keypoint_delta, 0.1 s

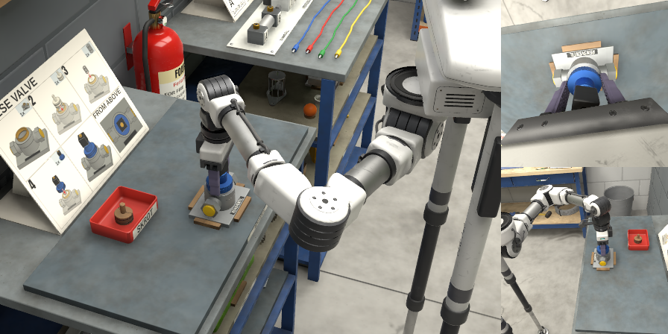R -66 1027 1250, 0 100 0, -26 0 -97, 57. Base. Camera 1997, 0 62 78, 100 0 0

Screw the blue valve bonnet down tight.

R499500500508500484492500516 B500500500
